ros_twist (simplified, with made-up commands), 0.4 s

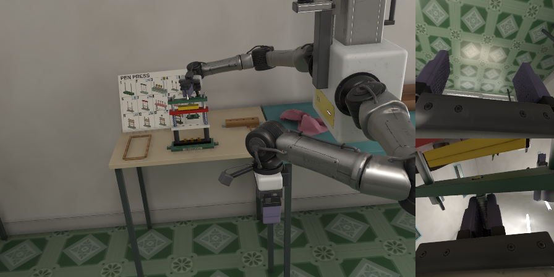R 558 -466 1030, 25 94 -24, -97 25 0, 11. L 340 420 1049, 0 0 -100, 0 -100 0, 94. Base. Camera 457 1200 1628, 1 -89 -45, -100 2 -8

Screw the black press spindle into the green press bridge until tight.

right_twist: {linear: {x: 0.000, y: 0.001, z: -0.002}, angular: {x: 0.00, y: -0.01, z: 0.00}}
right_gripper: {position: 0.051}
left_twist: {linear: {x: 0.000, y: 0.000, z: 0.000}, angular: {x: 0.00, y: 0.00, z: 0.00}}
left_gripper: {position: 0.094}
cmd_vel: {linear: {x: 0.000, y: 0.000}, angular: {z: 0.000}}
